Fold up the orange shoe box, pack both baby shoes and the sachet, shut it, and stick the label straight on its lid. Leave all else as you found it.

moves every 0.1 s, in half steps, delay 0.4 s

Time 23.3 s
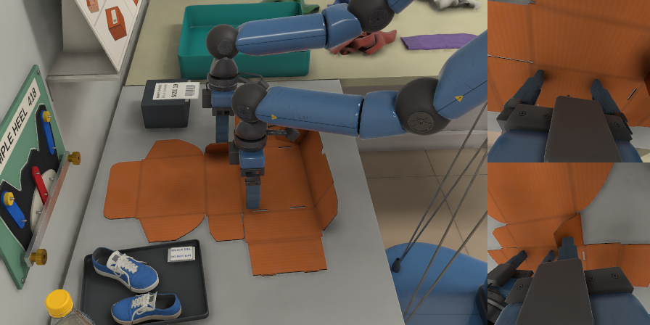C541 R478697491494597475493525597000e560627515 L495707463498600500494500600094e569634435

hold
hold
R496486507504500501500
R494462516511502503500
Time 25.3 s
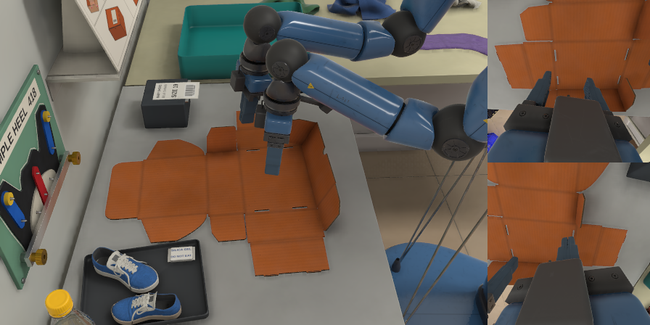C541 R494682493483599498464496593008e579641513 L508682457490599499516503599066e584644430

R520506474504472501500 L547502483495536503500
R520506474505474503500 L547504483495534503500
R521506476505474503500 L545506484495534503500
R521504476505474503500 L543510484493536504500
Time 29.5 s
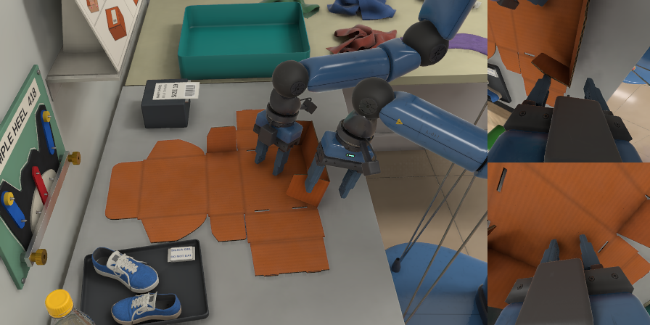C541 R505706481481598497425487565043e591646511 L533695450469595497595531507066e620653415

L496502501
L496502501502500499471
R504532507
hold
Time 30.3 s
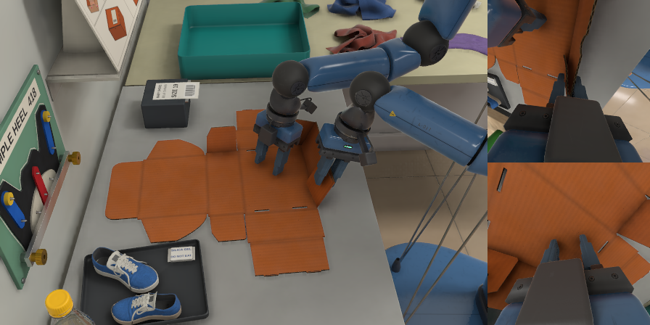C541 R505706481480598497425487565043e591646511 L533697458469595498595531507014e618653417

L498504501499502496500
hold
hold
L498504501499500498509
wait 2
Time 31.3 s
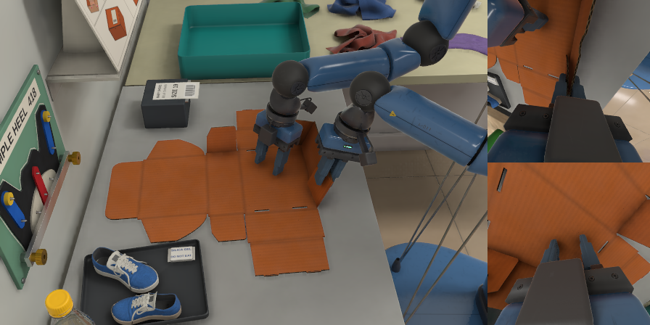C541 R505706481481598497425487565043e591646511 L533697458468595498594532508014e618653417

hold
hold
hold
hold
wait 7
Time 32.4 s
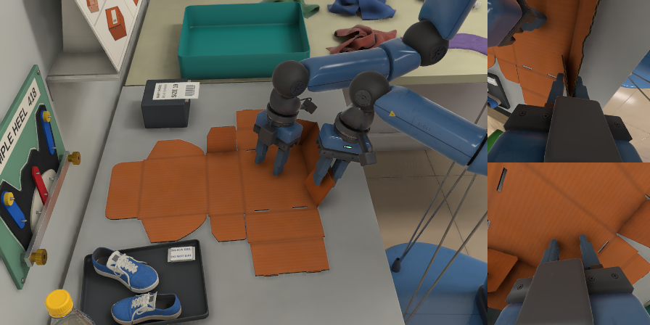C541 R505706481481598497425487565043e591646511 L533697457469595498595531507022e618653417

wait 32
L498498501
L509476502
L519452503499498498500
L521446501503486497500
L513452495507472496500
L495466489509464494500
L477480483509462494500
L465492478509462494500
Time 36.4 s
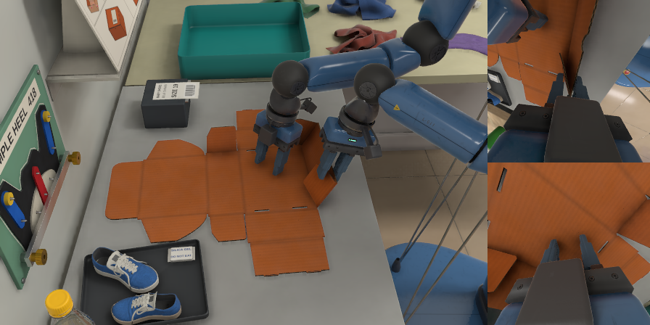C541 R505706481481598497425487565043e591646511 L536691458469595498595531508022e619653416

L456498474507464494500
L449500470507464496500
L446502469509462496500
L446502469509462496500
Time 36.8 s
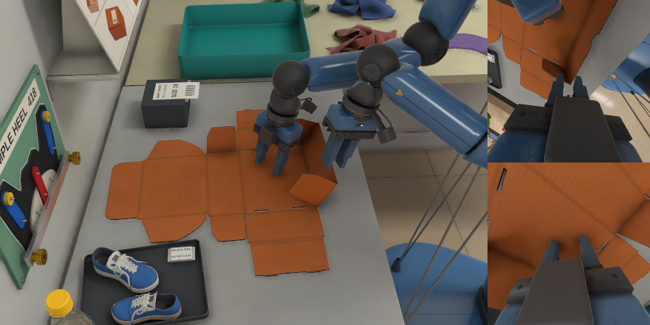C541 R505706481480598497425487565043e591646511 L536683455473596497591527533022e616653418

L444502469507464496478
L444502469507464496500
L446500469509464496500
L447500471509464494500
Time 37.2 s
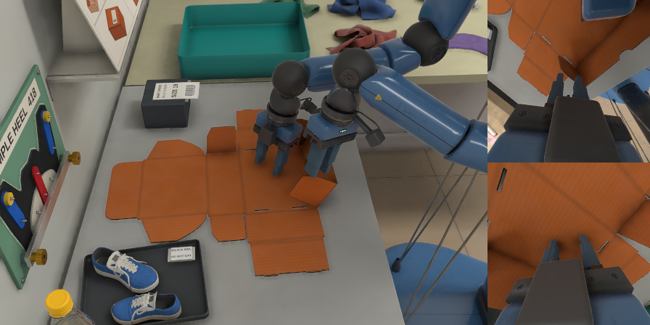C541 R505706481481598497425487565043e591646511 L527682449478597496578520559022e608652421

L447502471509464494500
L447506471507464496500
L447514471507464494500
L444528467506464490500
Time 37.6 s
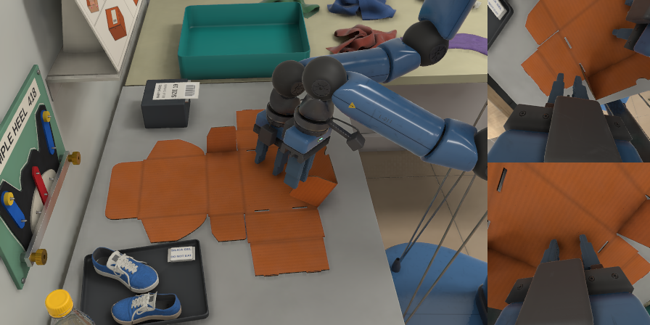C541 R505706481481598497425487565043e591646511 L516682442482598497559513579013e598650422

L436540461503464489500
L436548461503464489500
L441550464503466489500
L453556469501472489500
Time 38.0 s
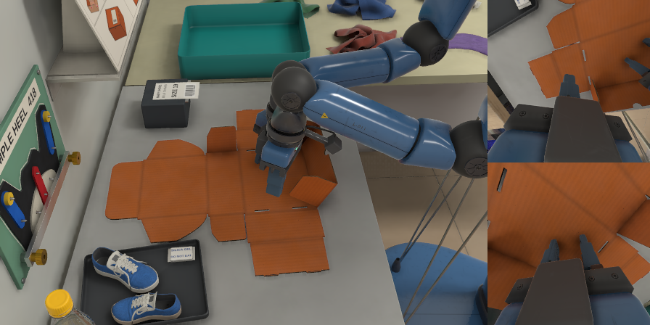C541 R505706481481598497425487565043e591646511 L505683435487599499536506593000e587646421

L463558479502478491500
L479558489501488496500
L488552495
L496540499
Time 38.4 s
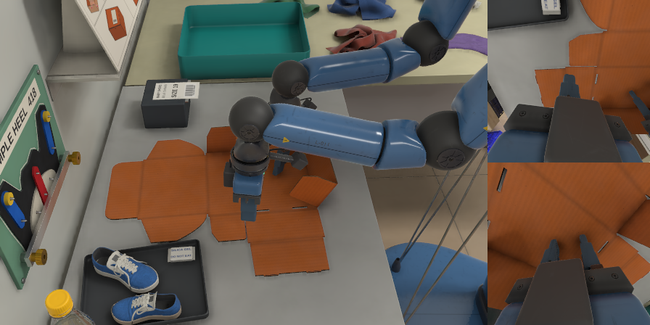C541 R505706481481598497425487565043e591646511 L492693427496600499509501600000e573639420

L495526503
L495514514
L493506520499500502500
L494504516498500517500
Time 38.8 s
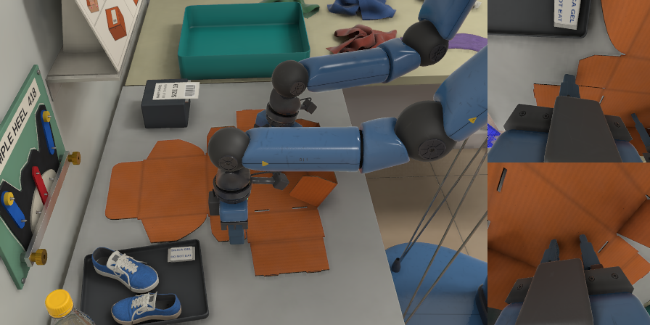C541 R505706481481598497425487565043e591646511 L487705423501600500499500600000e565634418

L495502512500500531500
L496502509499502537500
L498500509499500535500
L500498508504486522500
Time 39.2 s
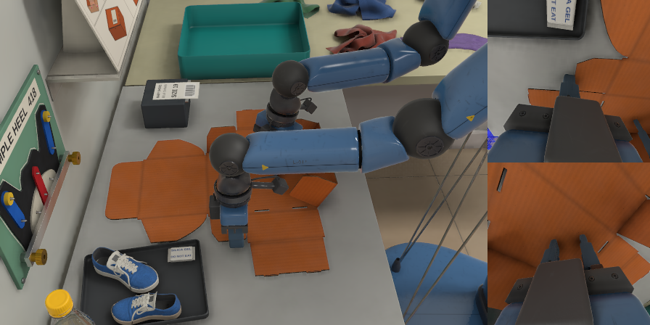C541 R505706481481598497425487565043e591646511 L487708425500600499499501600000e565634419

L501494512508476508500
L501474518508482498500
L497454530504494491500
L495450543503500487500
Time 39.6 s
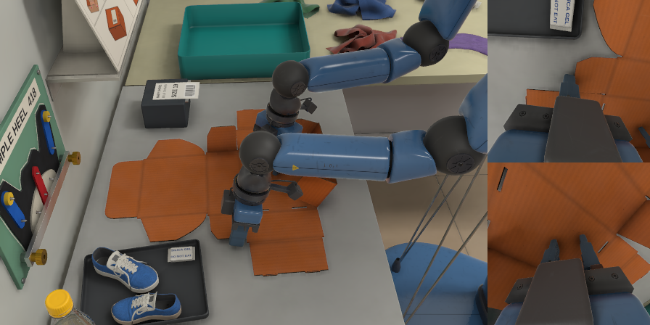C541 R505706481480598497425487565042e591646511 L487707425474597497498502600000e580643419

L492458556504502484500
L486474566512504484500
L482490573521506484500
L478500568525508485500
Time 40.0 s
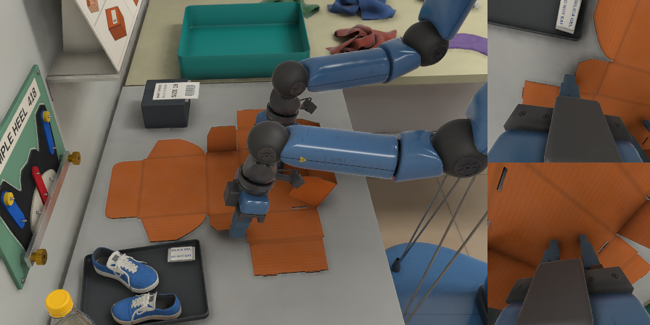C541 R505706481481598497425487565042e591646511 L487701427473596497485499599000e581644420

L478510566528510489500
L479526561528508495500
L479540555527504499500
L484552543525502502500
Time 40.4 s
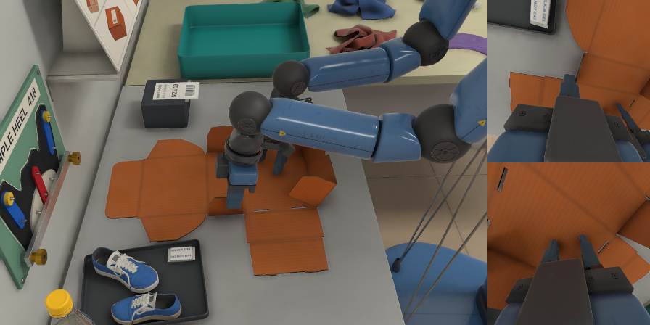C541 R505706481480598497425487565043e591646511 L485693440484599505488493599000e573639423

L487556530523500502500
L493538514515500500500
hold
hold
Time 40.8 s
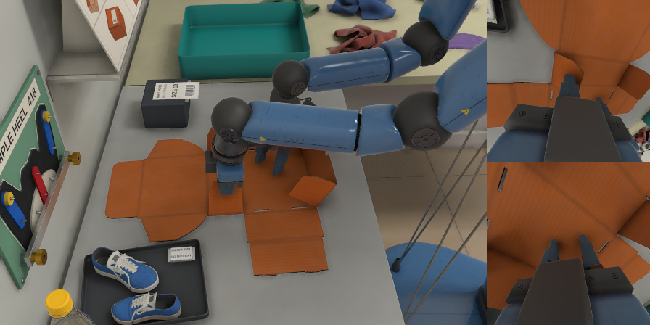C541 R505706481480598497425487565043e591646511 L482698453490596526492473596000e565633425

L496464486490498503500
L498422469479498506500
L501406458470498506500
L510414450466498505500
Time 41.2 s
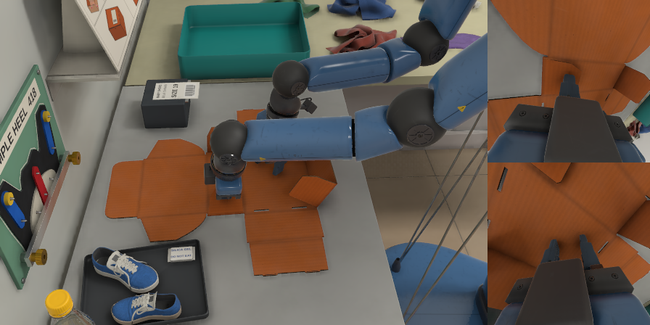C541 R505706481480598497425487565042e591646511 L481705457489592537493462592000e563632424

L527444431467500498500
L548478413469500494500
L558504404477500490500
L560520406482502488500
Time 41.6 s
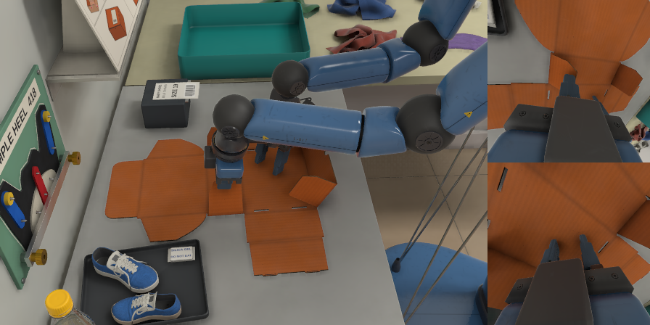C541 R505706481481598497425487565043e591646511 L481691452485596524493475596000e568635424

L559530410489504488500
L560536414495504489500
L559540416499506490500
L557542419499506490500
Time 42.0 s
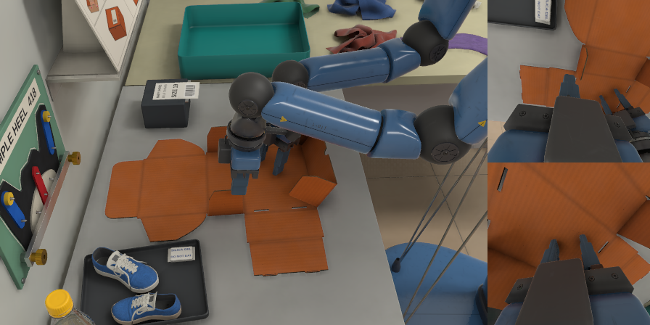C541 R505706481481598497425487565043e591646511 L491684435488599504493495600000e575640422

L550550429500504492500
L539558442500504492500
L522558465
L507552488
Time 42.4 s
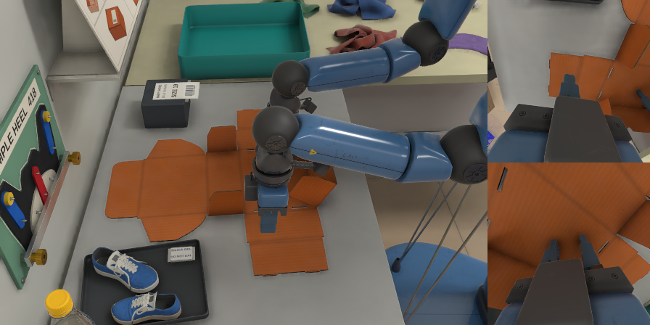C541 R505706481481598497425487565043e591646511 L504691416495600500497500600000e585646415

L499540498
L497526503
L495514512
L495506520499500502500
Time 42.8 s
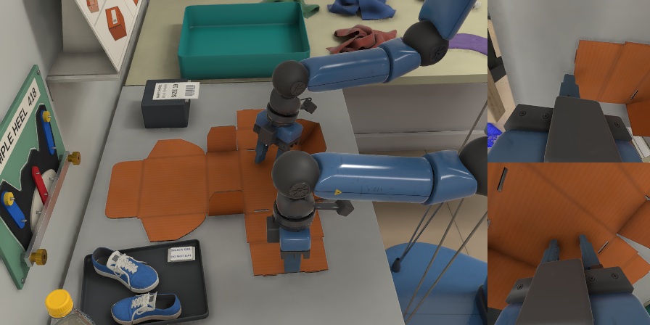C541 R505706481481598497425487565043e591646511 L513702403500600501500499600000e592648412

L494502518498500515500
L495500514499502529500
L495500512499502537500
L497498511501500537500
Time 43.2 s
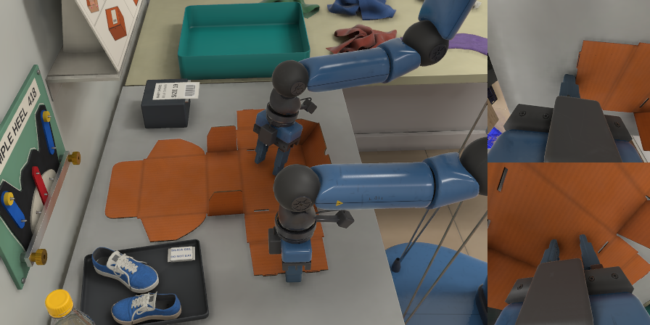C541 R505706481481598497425487565043e591646511 L514708404500600500499500600000e593648412

L497496513504486524500
L500490515512476507500
L499460519525482500500
L497432528535494499500
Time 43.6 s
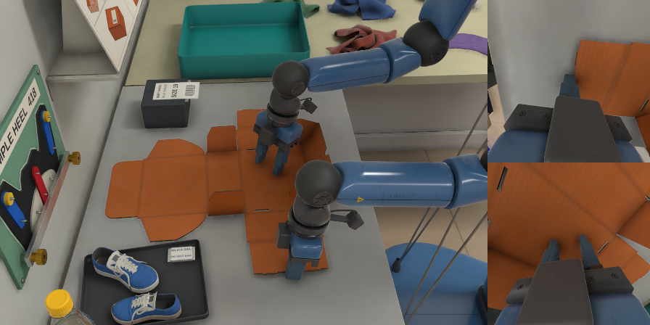C541 R505706481481598498425487565042e591646511 L514707404481598497499503600000e604651414

L494422539539500498500
L492426550538502496500
R503532505502500501500 L490432558541502498500
L489438567539502498500
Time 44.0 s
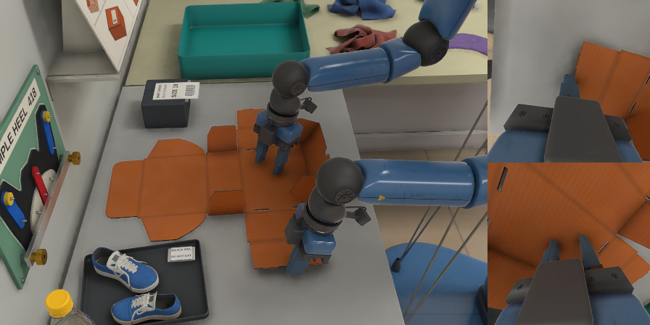C541 R505706481481598497425487565042e591646511 L514703406471596501486494599000e610652414

L489446575531504498500
L488454582520506499500
L487464584510506499500
L487472586502506501500
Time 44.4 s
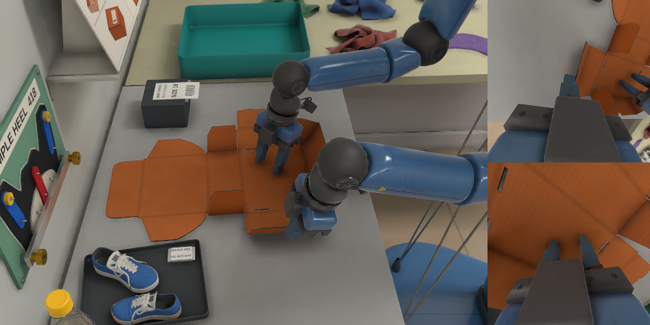C541 R505706481481598497425487565043e591646511 L514686415472592528486467593000e606651413

L488486590501506502500
L485496578501504502500
L471508516500500500500
L454514450501498498500
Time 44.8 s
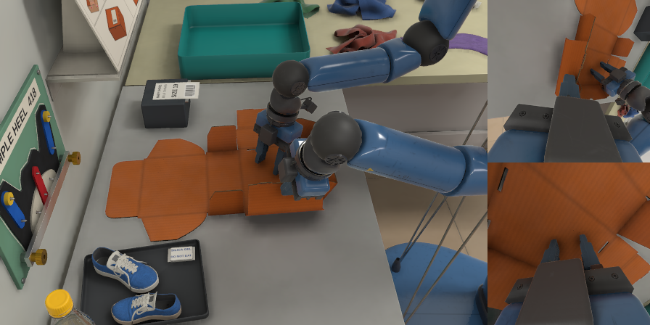C541 R505706481480598497425487565042e591646511 L512675432474586543489453588000e602651413

L444518420501496498500
R503532503 L438514423499496498530
L434504453486500495500
L428496486473506491500
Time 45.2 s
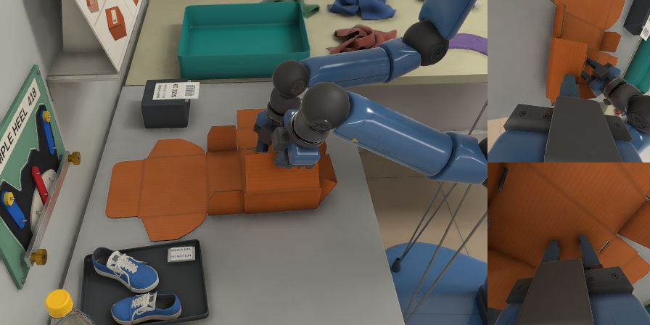C541 R505706481480598497425487565043e591646511 L510673446474586544493453588000e599650416

L426492509468508490500
L429492521468508490500
L436508533466506490500
L446526545466502490500
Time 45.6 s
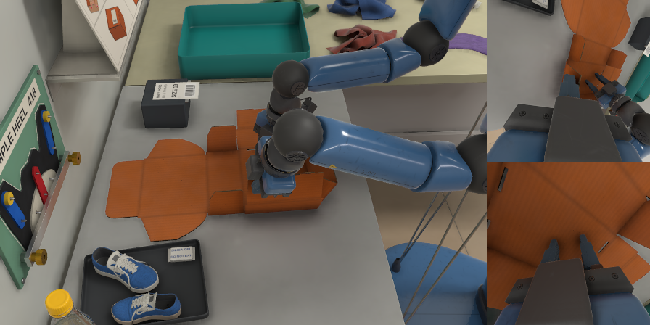C541 R505706481481598497425487565042e591646511 L497675430476588541490456589000e587646413

L459544558468502490500
L470552560471502491500
L483538539480500495500
hold
